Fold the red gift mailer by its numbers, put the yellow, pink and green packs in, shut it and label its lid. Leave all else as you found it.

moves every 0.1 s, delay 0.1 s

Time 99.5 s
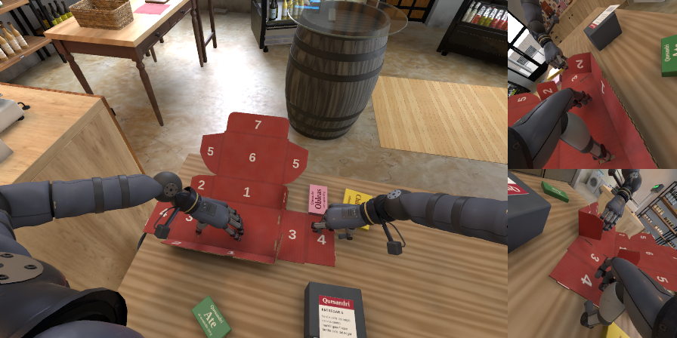C549 R555671331490599502402489518030t516516607i516579608m506543574r490540566l479539560e607571278 L474668329502600500401501513096t515512623i521394624m504394625r487393622l472396602e388586300 E520550

R500506500 L498501490
R499506500 L499501492
L500500495
L500500498
R498501500 L499500497
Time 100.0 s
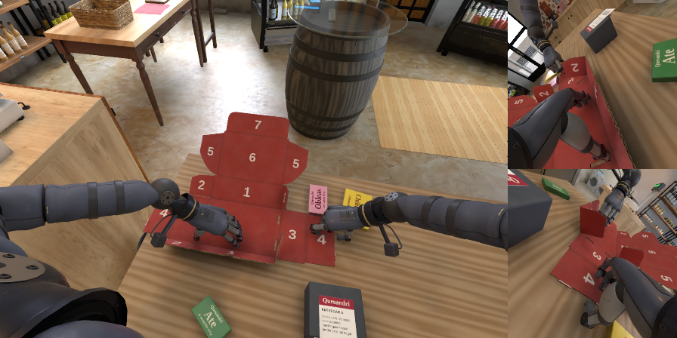C549 R555673331490599502402489518031t516515607i516579608m506543574r490540566l479539560e606572278 L474668326502600500401502513096t515512623i521394624m504394625r487393622l472396602e387585299 E520550

R495500499 L497500494
R491500497 L493500493
R489500495 L490500494
R488500494 L489500494
R489500494 L488501494t501501500
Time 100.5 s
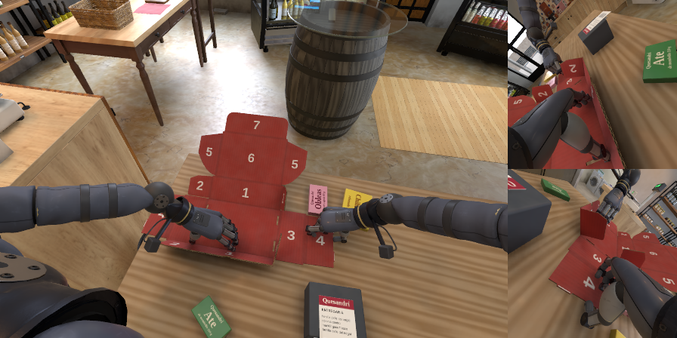C549 R550673329490599502402489518031t516515607i516579608m506543574r490540566l479539560e606572279 L470668323502600500401502513096t514512623i521394624m504394625r487393622l472396602e384582297 E520550

R488500494 L489501494
R489500494 L490500494
R491501495 L491500495
R494501496 L493500499t502500500
L498499508
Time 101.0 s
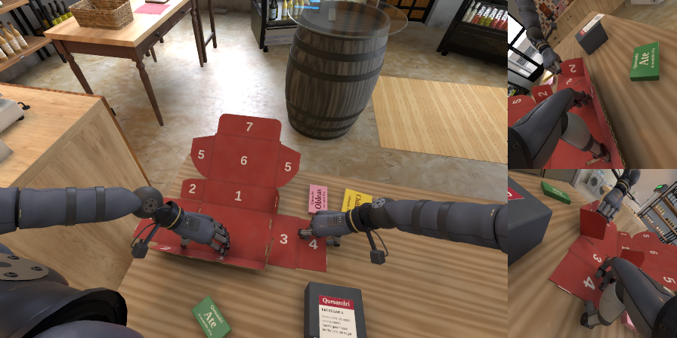C549 R545673327490599502402489518031t515515607i516579608m506543574r490540566l479539560e605571280 L465668320502600500401502513096t515512623i521394624m504394625r487393622l472396602e381578295 E520550

R500501499 L502499517500501500500t501500500
R502501500t501500500 L505498525t499500500
R502500499 L506497530500502500500
R502500499 L506496531500502500500
R502500499 L505497527
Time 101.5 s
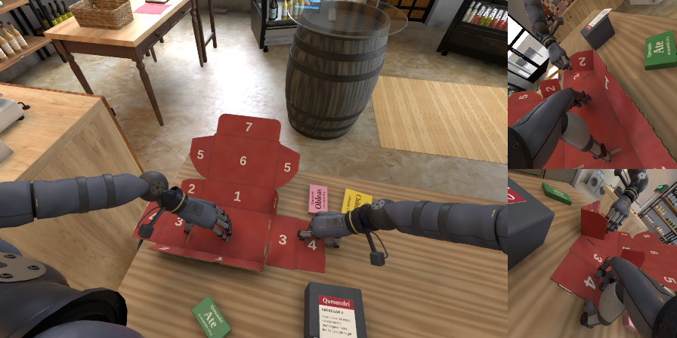C549 R545673326490599502402489518030t516516607i516579608m506543574r490540566l479539560e606571279 L467666333502600500401502516096t515513623i521394624m504394625r487393622l472396602e386583299 E520550

L503498516500501500500
hold
hold
hold
hold
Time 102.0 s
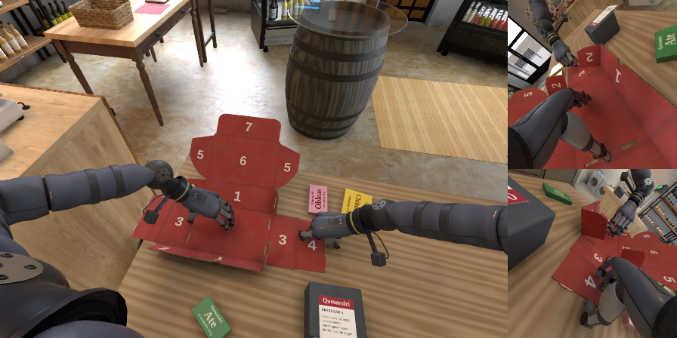C549 R546673326490599502402489518030t516516607i516579608m506543574r490540566l479539560e606571279 L468666338502600500401502517096t515513623i521394624m504394625r487393622l472396602e388584301 E520550

R500500499
R500500498t499500500
R500500497
hold
hold
L501501500
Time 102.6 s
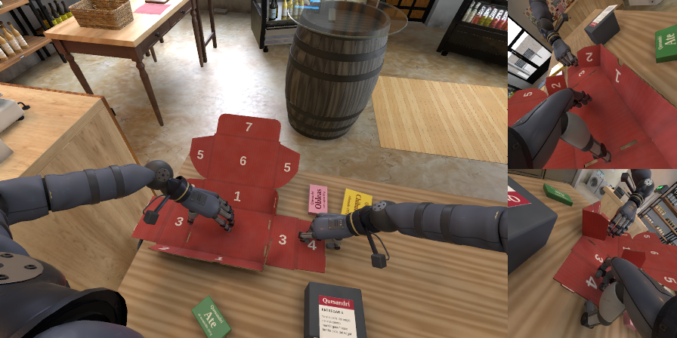C549 R546673325490599502402489518030t515516607i516579608m506543574r490540566l479539560e606571279 L467666338502600500401502517096t515513623i521394624m504394625r487393622l472396602e388584301 E520550

L502506501e503501503
L504511501
L504512502
L502512501
L500514500
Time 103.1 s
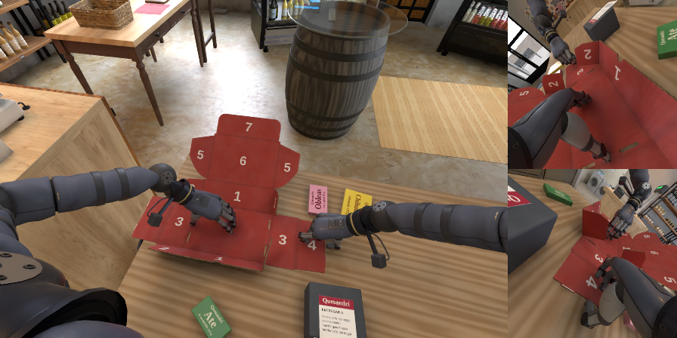C549 R546673325490599502402489518030t515516607i516579608m506543574r490540566l479539560e606571279 L469670338502600500401502517096t515513623i521394624m505395625r487393622l472396602e390587302 E520550

R500500501 L500517500m498499501
L499518500t500497501m498498501
Lm497496502
R496502504 L498517500t499494502
R493501504 L499517500t499493502m496494502
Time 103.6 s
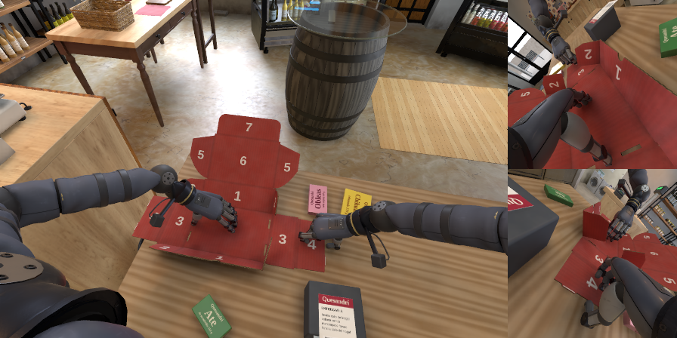C549 R545673326490599503402489518030t515516607i516579608m506543574r490540566l479539560e606571281 L470670340504600501401504517096t515516622i521394624m506397624r487393622l472396602e390588303 E520550

R491501504 L500517500t499492502m496494502
R491500505 Lt499491503m495493502
R492498504t500502499 L501518500m495492502
R493495504 L500518500t499489503m495490502
R493491503t499505498 Lt499488504m494489502
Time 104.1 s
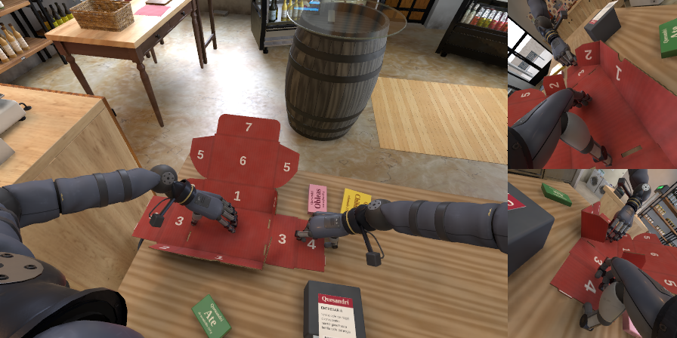C549 R543672327490599503402490518034t516512609i516579608m506543574r490540566l479539560e604570282 L470670340505600501402505517096t515517621i521394624m506399625r487393622l472396602e390588303 E520550

R493488503t499506497 Lt499487504m494487501
R490486504499500501500t499507497 Lt499486504m494487501
R487485505t499507496 Lm494486500
R483484505t499508496 Lt499486504m493486500
R480484505t498509495 Lt500486504m493485499
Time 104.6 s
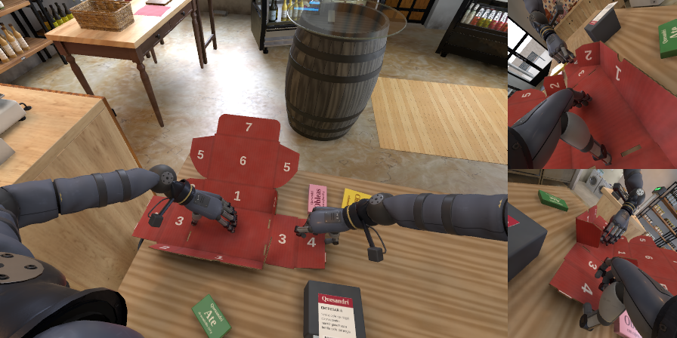C549 R541665328490599503402490519034t517512609i516579608m506543574r490540566l479539560e605563284 L469670340505600501402505517096t515515622i521394624m504395626r487393622l472396602e390588303 E520550

R479486505 Lt500485504
R482489504t498508496 Lt499483504m497496499
R495489502t498506497 Lt499482505m498501500
R510486500 Lt499481505m499504501
R517474496500500502500t500496501 Lt499481505m500507502
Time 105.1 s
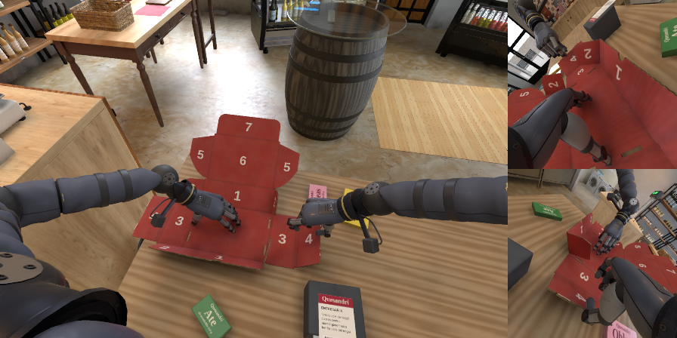C549 R538656327490599503402490518024t515522604i516579608m506543574r490540566l479539560e606555283 L471670339502600501401502516096t515516622i521393624m500382623r487393622l472396602e391588303 E520550

R512467491500500504500t501494502 Lt499481505m500509503
R505478495t501494502 Lt499480505m501512504
R501493500 L500516499t499479505m502514504
Li499502500m502516504
R500502504 L499516499t499478505m503519504
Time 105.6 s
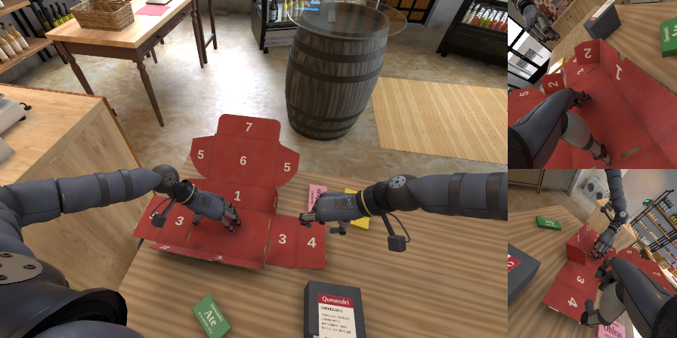C549 R542645324487599503403486518030t516516607i516579608m506543574r490540566l479539560e611548278 L470670340502600501401502516096t515516622i522394624m501382623r487393622l472396602e391588304 E520550

Lt499477506m503520504
Rt501498504i500503505m500500504r500500501 Lt498475506i499503501m503522504
Rt503491512i501511514m499503521r500498512l501499504 Lt498474506i499504502m503524504
Rt500482516i502521516m498525542r498512541l501500525 Lt498473506i499506502m503525504
Rt499477512i504522510m498549544r496539553l497523546 Lt498472506i499507502m503526504
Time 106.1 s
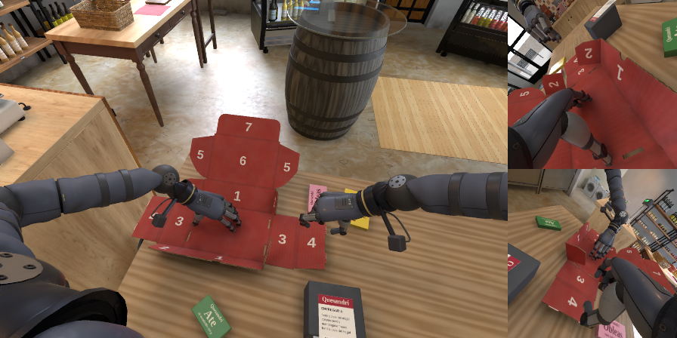C549 R542645324486599503403486518040t518510615i516587618m505544588r490538574l479538563e611548279 L471670340503600501401503516096t516516621i521396624m502386623r487393622l472396602e391588303 E520550

Rt498481505i505513503m499557528r497565540l491557540 Lt497473506i499507502m503526504
Rm500534511r500549517l492559518 Li500507501m503525503
Rt499496499i502501500m500518500r501525501 Lt497476505i500506502m502525503
Rm500508499r501512498l501515495 Li500505501
Rl501506497 L496517498t497478504
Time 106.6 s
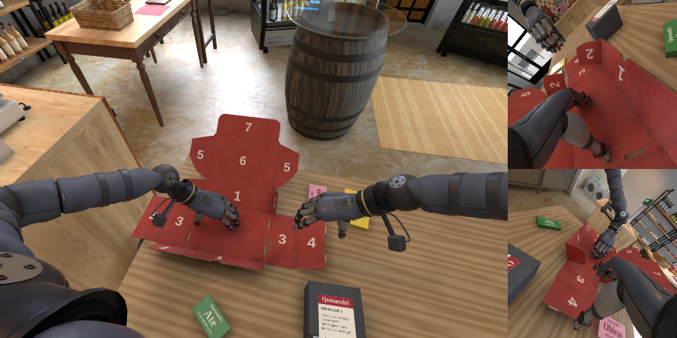C549 R542645324486599503403486518096t516488623i521605624m504602626r488599623l472597606e611548279 L471670340504600501401503515096t515512623i520402626m504394625r487393622l472396602e390588303 E520550

Rr500506499l501504498 L498510498499501502500t497479504i500503500
Rl500504498 L499500499500500501500t497480504
Rl500502499 L500483500t499485503i501497500m501514502
R498498501l499502499 L499464501t501492501i501491498m500503501
R487486500 L493454499500499499500t502510498i500491498m499485499
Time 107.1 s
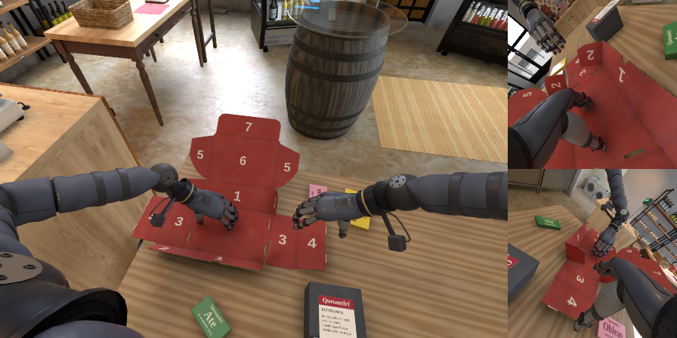C549 R542645323487599502403486518096t515487623i521606624m504606625r488607622l472604603e611548277 L471664338503600501401503515071t512494627i521402627m506414628r487393622l472396602e388583301 E520550

R474475500501501500500 L484454496t502517497i500494498m499482498
R467470501 L474458495499498498500t502516497m499485498
R465471503500501500500 L467463496498496498500t501510497m499493498
R463478506499501499500 L465466495498496498500t501504499
R460486507499501498500 L465468491499495498500m500499500
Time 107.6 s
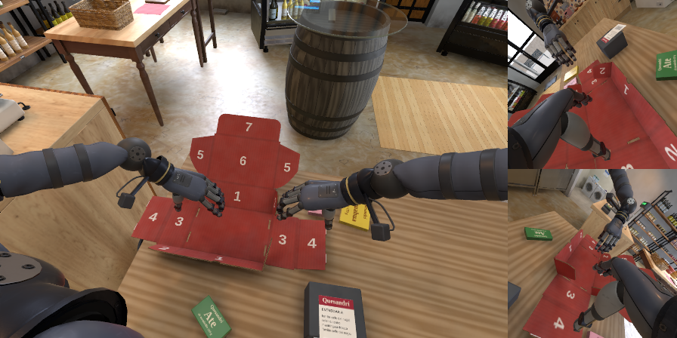C549 R527632325487599503403486520096t515487623i521606624m504607625r488607622l471605602e601535284 L459641337506600500401506511096t515512623i521395625m504395625r487393622l472396602e376563293 E520550

R458493510499501497500 L462477484499493496500m500499500
R457497511500500496500 L459487476500491495500e488444469
R456499511500500496500 L458494472500490495500e493451468
R455499511499500496500e453496515 L458495471500489494500e496460465
R456499511499500496500e456500512 L458495471500489494500e495473459
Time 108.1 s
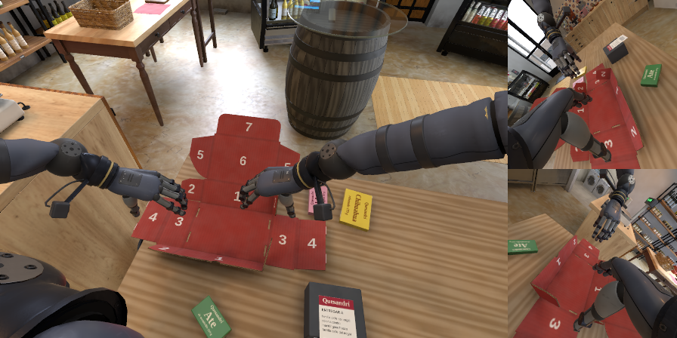C549 R504629330494600501402494521096t515487623i521606624m504607625r488607622l471605602e576529294 L438631326514599502401514495096t515512623i521395625m504394625r487393622l472396602e370536276 E520550

R460499510500500496500e461503509 L459495472500489494500e494486452
R475499505 L460496470500490494500e495496446
R491500502 L462497471500490495500e498502448
L477498481500494497500e500503468
R502500500 Le500501490
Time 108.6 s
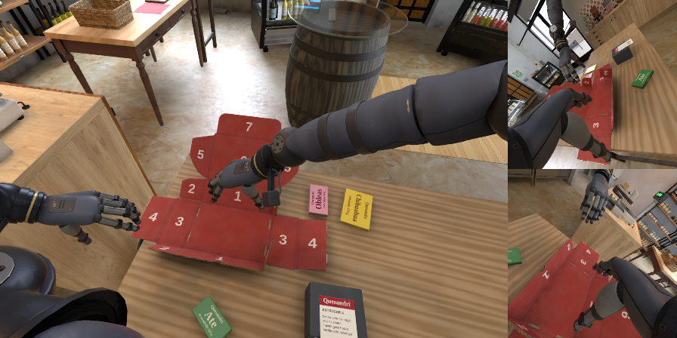C549 R490628334499600501402498520096t515487623i521606624m504607625r488607622l471605602e565530297 L417629311523597507406524476096t515512623i521395625m504394625r487393622l472396602e369533251 E520550

hold
hold
hold
hold
R501499498
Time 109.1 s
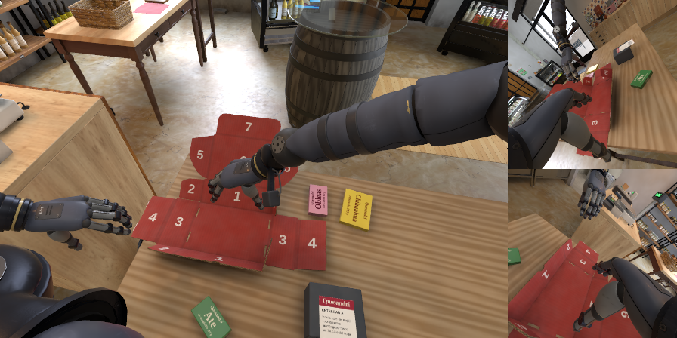C549 R490629334498600501402498520096t515487623i521606624m504607625r488607622l471605602e565530296 L416629310524597506406524476096t515512623i521395625m504394625r487393622l472396602e369533251 E520550

L500500499
hold
hold
hold
R500500499
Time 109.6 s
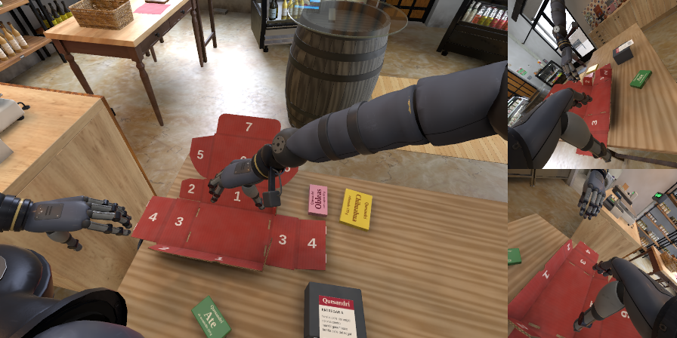C549 R490628334498600501402498520096t515487623i521606624m504607625r488607622l471605602e565530296 L416629310523597506406524476096t515512623i521395625m504394625r487393622l472396602e368533251 E520550

R500502499 L500502500
R500508500e499509500 L500508500e500509500
R500517500e500517500 L500516500e500517499
R500523500e500523501 L500523500e500522501
R500525500e499524501 L500525500e499523503
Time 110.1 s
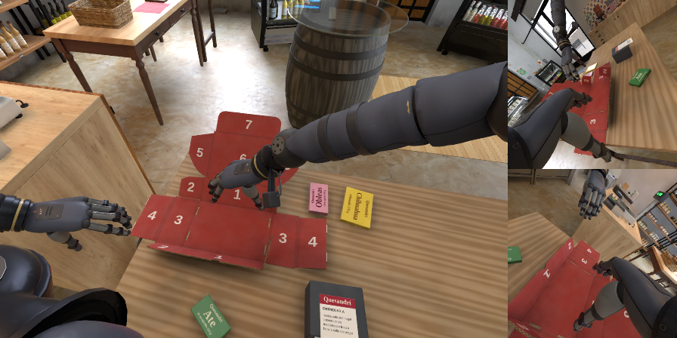C549 R490629333498600501402498520096t515487623i521606624m504607625r488607622l471605602e565532297 L416629310523597506406524476096t515512623i521395625m504394625r487393622l472396602e368535251 E520550

R500523500e499522501 L500523500e500522502
R501520500e500520500 L500519500e500520500
R501518500e500519500 L501518500e500519500
R501514500e500516499 L501515500e501517498
R500507500e500509499 Le501511497
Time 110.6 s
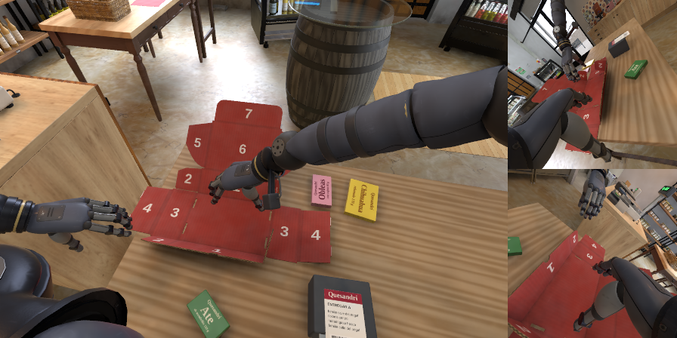C549 R490630334498600501402498520096t515487623i521606624m504607625r488607622l471605602e565532297 L416630310523597506406524476096t515512623i521395625m504394625r487393622l472396602e368535251 E520550

L500501499
hold
hold
hold
hold
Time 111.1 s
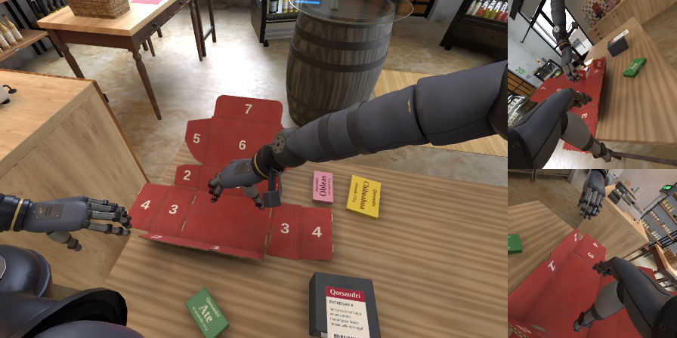C549 R490628334498600501402498520096t515487623i521606624m504607625r488607622l471605602e565530297 L416629310523597506406524476096t515512623i521395625m504394625r487393622l472396602e368533251 E520550

Lt514492502i501493497m500498500r500499500
L500500500t545465498i502480490m500487498r500493498l499498499
Lt559434481i504472483m500477494r498484493l496494496
Lt541413461i505466474m500465485r496470482l492489492
Lt502417453i504480483m500471483l490485486
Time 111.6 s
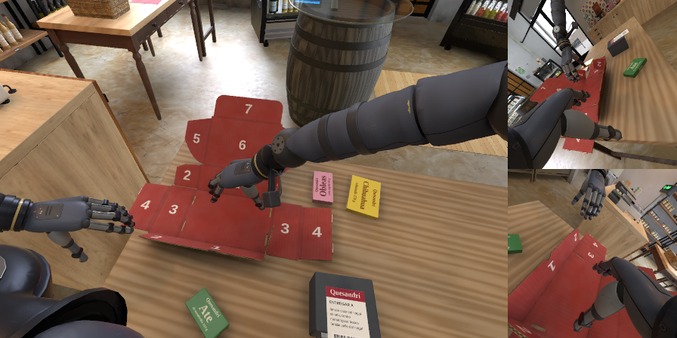C549 R490629334498600501402498520096t515487623i521606624m504607625r488607622l471605602e565530297 L416629310523597506406524476077t570467615i524375614m504376622r486382617l470392600e368533251 E520550

Lt480446468m500479484r497480484l492489489
Lt480476487r499491492
Lt489495500i501500499m500502503r499497497
Lt494506509i502508507m500543522r501523516l500507506
Lt490513515i502518513m501594508r505576517l505537518
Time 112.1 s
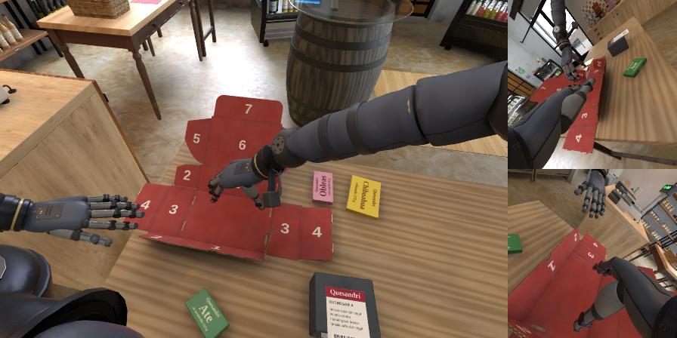C549 R490629334498600501402498520096t515487623i521606624m504607625r488607622l471605602e565530297 L416629310523597506406524476026t558399577i527363605m504352608r482358600l460379587e368533251 E520550

Lt482519516i502519513m501601460r507601479l514575501
Lt477516510i501514508m501565441r506577444l516574465
Lt484510506l506545454
Lt493503499i501502500l505509467
Lt499503501i501500500m500500494r500500493l504499490
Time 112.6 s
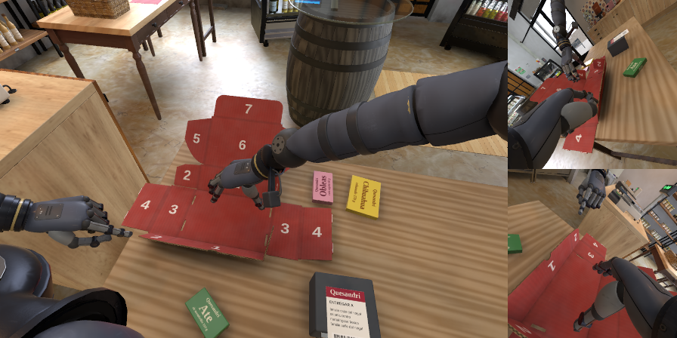C549 R490629334498600501402498520096t515487623i521606624m504607625r488607622l471605602e565530297 L416629310523597506406524476000t533420595i528390622m505461569r490464564l476464563e368533251 E520550

R500502500 Lt500502500i500499499m500499496r500499496l501499495
R500519500e502519504 Ll501500496
R501538500499500500500e505538507 Lt500501500l500500498
R501543501e504542506 Ll500500499
R501537501e502538504
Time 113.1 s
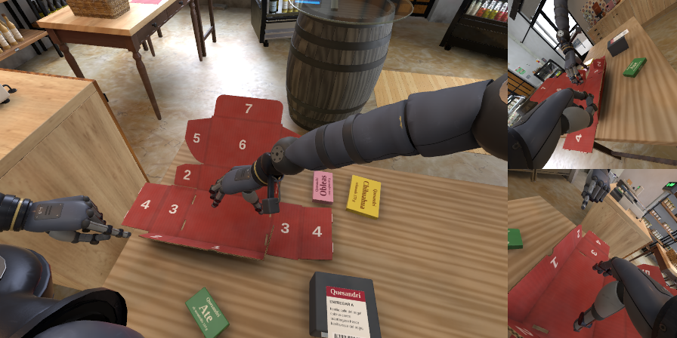C549 R490639334498600500402498520096t515487623i521606624m504607625r488607622l471605602e566543299 L416629310523597506406524476000t533422595i528393624m505460564r490463559l478463555e369533251 E520550

R500529499e504530501 Li501496498
R500522499e503525500 L500502499e499500500
R500519500e502522500 L501518501e496515505
R501518500e502521499 L503537504499500500500e494533512
R501515500e500514499 L504543508e495539516
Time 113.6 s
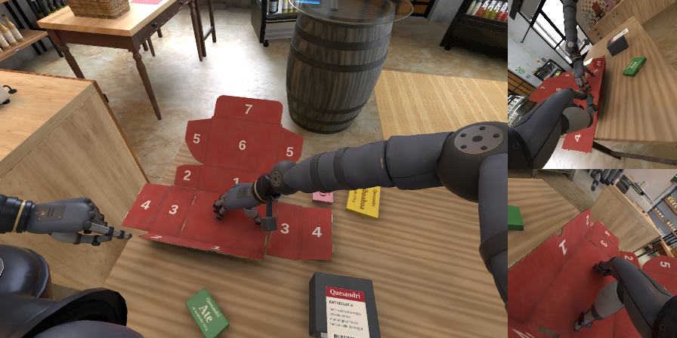C549 R490652334497600501402497521096t515486623i521606624m505606624r488607622l471605602e568556299 L416634311523597506406524476000t533422595i528394624m505460564r490463559l478463555e367540254 E520550

R501514500499499498500t500502501e498509500 L503537513e496533517
Rm499501502e498509500 L504522523e498523519
Rt500504501 L508507532e500513522
Rm498503502 L512496534499500502500i500497498
Rt499505502 L516491533499501503500i500496498
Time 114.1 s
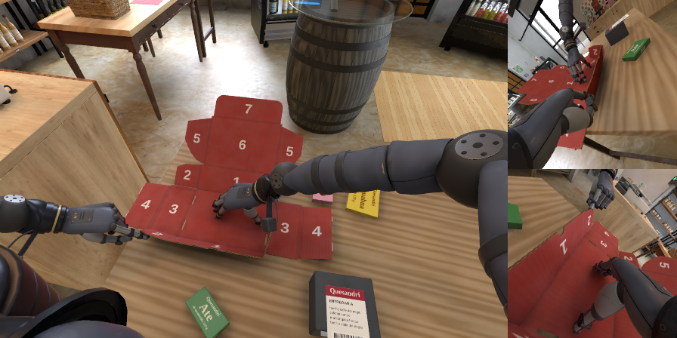C549 R489652335497600502402496520096t516485622i521606624m505605624r488607622l471605602e569557300 L419647322523597506406524476000t533422595i529394624m505460564r490463559l478463555e366551266 E520550

R502514499t499506502m498503502 L522490528498503504500i500495497
L527489522497505504500i500494496
Rt499507502 L531490514495506506500
Rm498503502 L534491506493508508500i500494495
Rt499507502 L534493496492510510500i500495495
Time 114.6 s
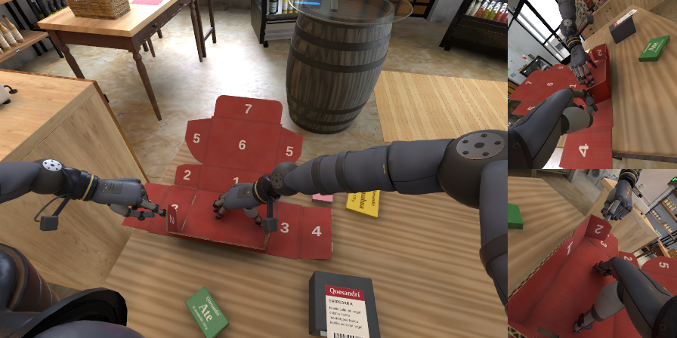C549 R490652335496600502402496520096t515486622i521606624m505606625r488607622l471605602e569557300 L433641332514599498402513483000t533422595i528393622m505460564r490463559l478463555e369552280 E520550

L531496487492510512500i501494496
Rt499507502 L525502481494509512500i502493496
L520507478495508511500i502492496
Rt499508502m497503501 L511507485497505507500i501499500
L502503497499502502500
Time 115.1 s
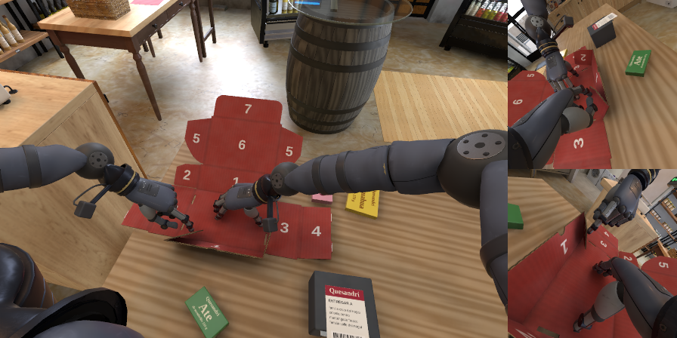C549 R490652335496600502402496520096t515487623i521606624m504606626r488607622l471605602e569557300 L446641322492599487400492500000t533422595i529385616m505460564r490463559l478463555e372554289 E520550

L490498514502497495500i500503503
Rt499508502 L478495529504492489500i500503502
L470499529505491485500i500503502
L466505524507492485500i500503502
Rt499509502 L465509527507493487500
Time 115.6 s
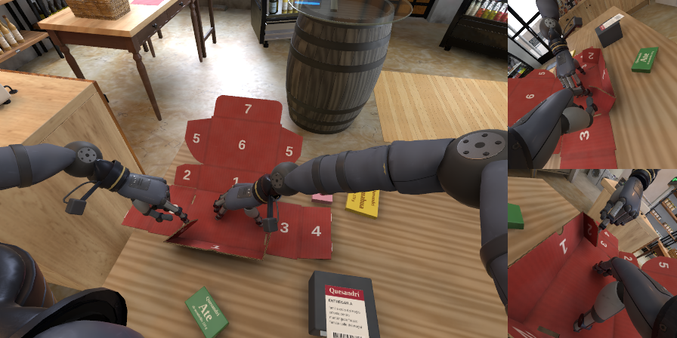C549 R490652335496600502402496520096t515487623i521606624m504606626r488607622l471605602e569557300 L438639331509599493401508491000t533422595i529389620m505460564r490463559l478463555e370552282 E520550

L468509534506492490500
Rt499509502 L472509541505492492500
Rt499508502m498503500 L475508542504492494500
Rt499507501 L484505529502495496500
Rt499506501 L494503512
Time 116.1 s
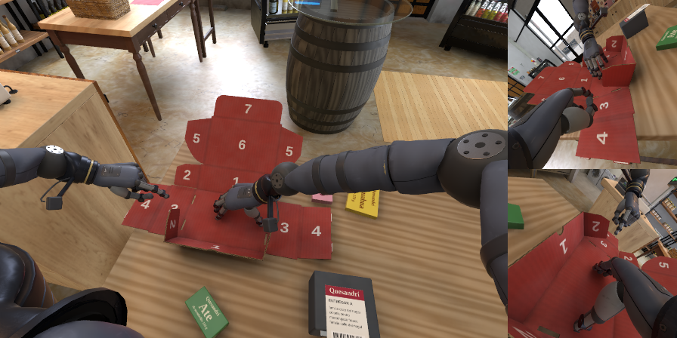C549 R490652335496600502402496520096t515487622i521606624m504606625r488607622l471605602e569556300 L423643349525597506406525478000t533422595i529390621m505460564r490463559l478463555e371554287 E520550

Rt498506501 L500502504500499500500
hold
hold
Rm498502501
hold
Rm498501502 L499502503
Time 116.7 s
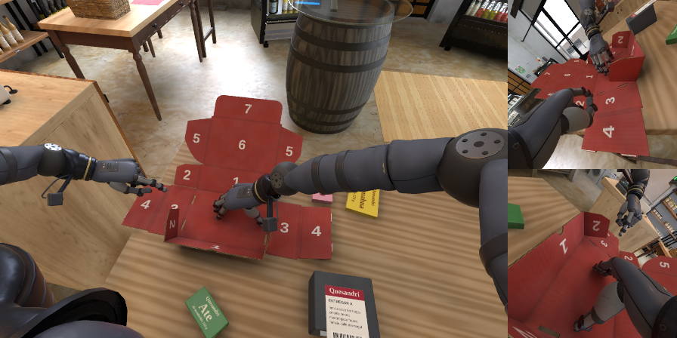C549 R490652335497600501402497520096t515487622i521606624m504607625r488607622l471605602e568556300 L423643350525597506406526477000t533422595i529390621m505460564r490463559l478463555e371554287 E520550

L499503504
L499504505
hold
hold
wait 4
Rm498501501
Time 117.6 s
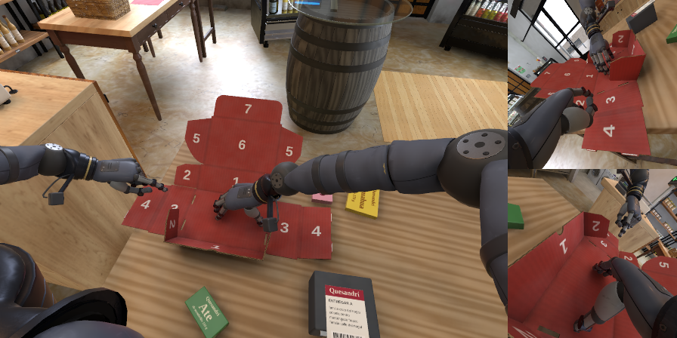C549 R490652335497600501402497520096t515487622i521606624m504607625r488607622l471605602e569556300 L423643351525597506406526477000t533422595i529390621m505460564r490463559l478463555e372554288 E520550

hold
hold
hold
hold
Rm498500501
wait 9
Rm498500502
hold
hold
hold
hold
hold
L500502503500501500500
L502501504
L503500505500502500500
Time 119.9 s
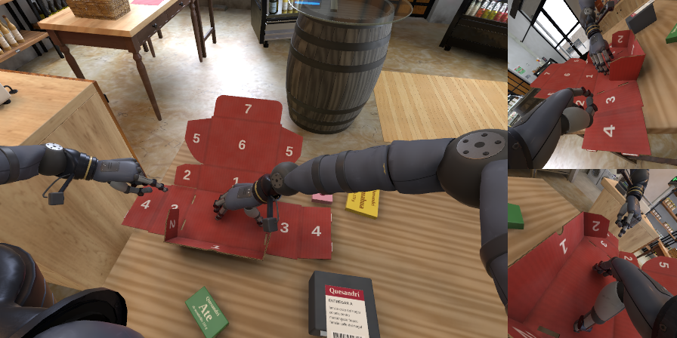C549 R490652335497600502402496520096t515487622i521606624m504607625r488607622l471605602e569556300 L423643351525597506406526478000t533422595i529390621m505460564r490463559l478463555e372554288 E520550

L505500506500503500500
L506500507500503500500
Rm498499501 L508499507500504499500
L509499507501505499500
L510499508501505499500
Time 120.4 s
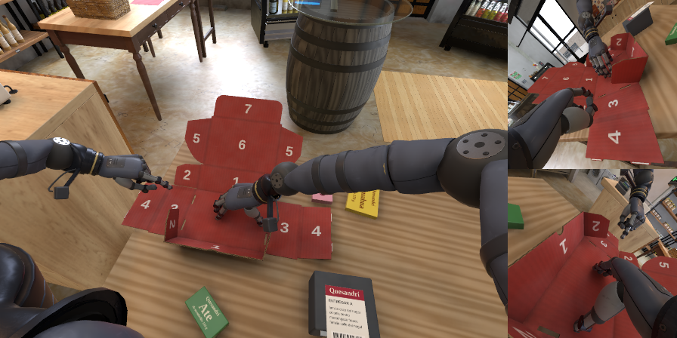C549 R490652335497600501402497520096t515486622i521606624m504607625r488607622l471605602e568556300 L427642353526596506405527485000t533422595i529390621m505460564r490463559l478463555e373555291 E520550

L512498508500505499500e504505507
L514498508500505499500
L514500507501505499500
Rm498499502 L515500507501505498500
L515500506500505498500
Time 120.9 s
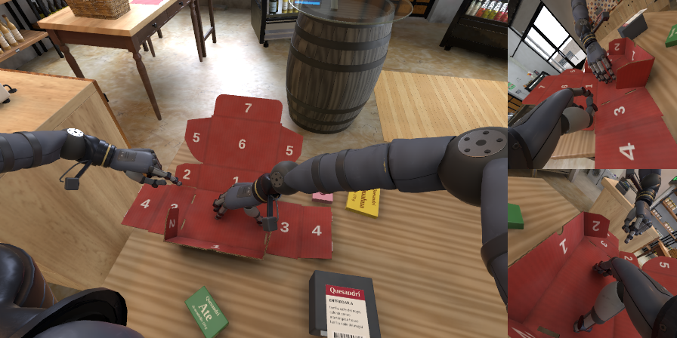C549 R490651335497600501402497520096t515486622i521606624m504607625r488607622l471605602e569556300 L435639356529596505404529495000t533422595i529390621m505460564r490463559l478463555e376557296 E520550

L514501505500505498500
L513501505500505497500e505509505
L512502504500504497500e503517500
L509504503500502497500e500533490
L507503503500502497500e500533488
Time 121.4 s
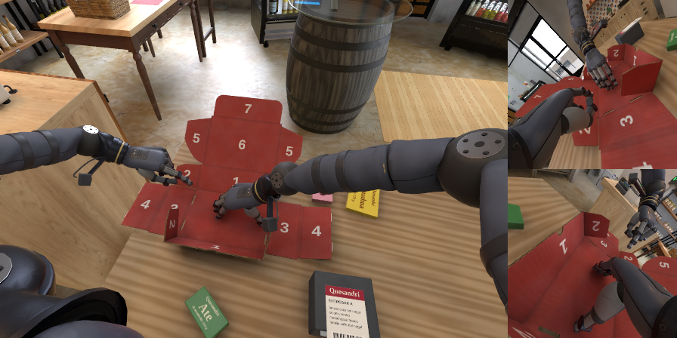C549 R490652335497600501402497520096t515486622i521606624m504606625r488607622l471605602e568556300 L442640357533594503406533503000t533422595i529390621m505460564r490463559l478463555e378564298 E520550

L504503503500501497500e500530488
Rm498499502 L499504503500499497500e500525488
L496504502499498497500e500519489
L493504502499498497500e500515490
L490505501499498498500e499514488
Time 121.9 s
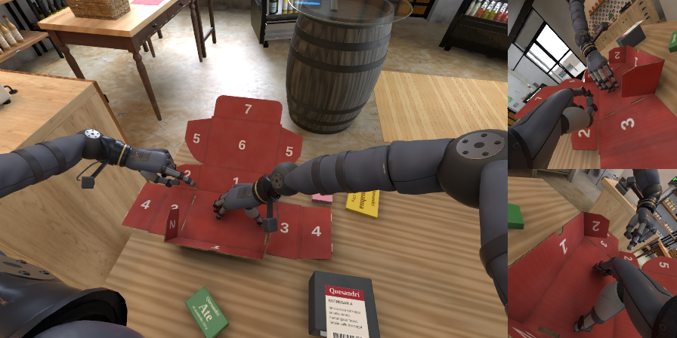C549 R490652335497600502402496520096t515486622i521606624m504607625r488607622l471605602e569557300 L442641357538593503407538502000t533422595i529390621m505460564r490463559l478463555e378576292 E520550

L487505500499497499500e498513486
L484505500499496499500e498512484
L481506499499495500500e498512484
L479506499499495501500e497509484
L478505498499495501500e497507485
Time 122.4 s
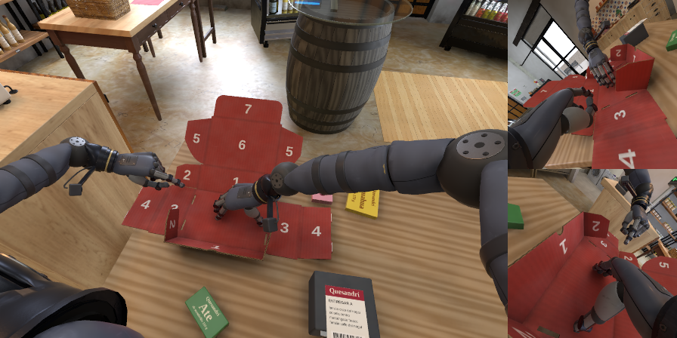C549 R490652335497600502402496520096t515486622i521606624m504606625r488607622l471605602e569556300 L433643355538592505408538494000t533422595i529390621m505460564r490463559l478463555e376582284 E520550

L478504498499495501500e497505485
L478505497499495501500e497504486
L479504497499496501500e497502487
L481503498498496502500e498503489
L483503499498497502500e499503490
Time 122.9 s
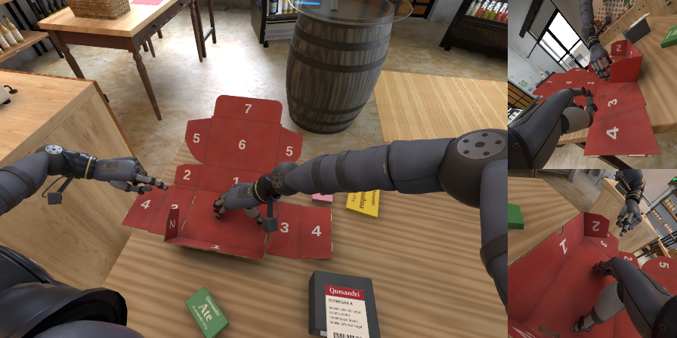C549 R490651335497600502402496520096t515486622i521606624m504606625r488607622l471605602e569556300 L422643352535593507408536485000t533422595i529390621m505460564r490463559l478463555e375584276 E520550

Rt498506501 L485503499499497501500
L488503499
L492503500499499501500
L495502501499499501500
hold
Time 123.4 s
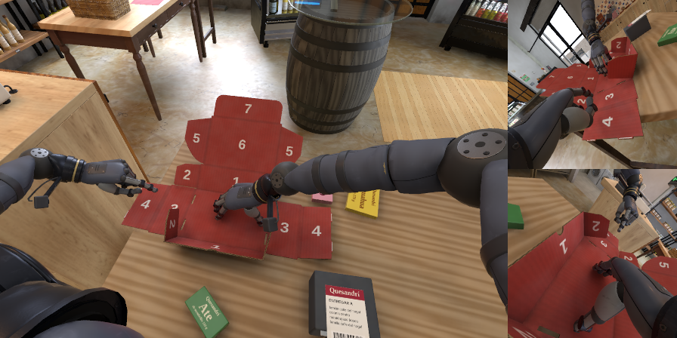C549 R490651335497600502402496520096t515487622i521606624m504607625r488607622l471605602e569556300 L416644351533594507408534482000t533422595i529390621m505460564r490463559l478463555e374584273 E520550

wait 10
Rm498499501
hold
hold
L501509519500500497500
L503516535501500495500
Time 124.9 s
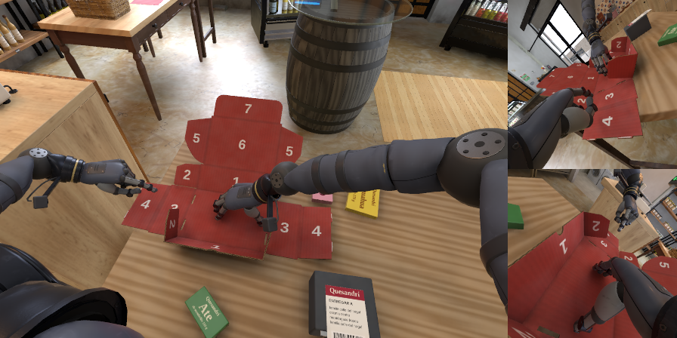C549 R490652335497600502402497520096t514486622i521606624m504607625r488607622l471605602e568556300 L417645353535593507408536482000t533422595i529390621m505460564r490463559l478463555e375586276 E520550

L504519543501500494500
L504519544501500494500
L506519544501500495500
L509519541501499495500
L512516532501499496500
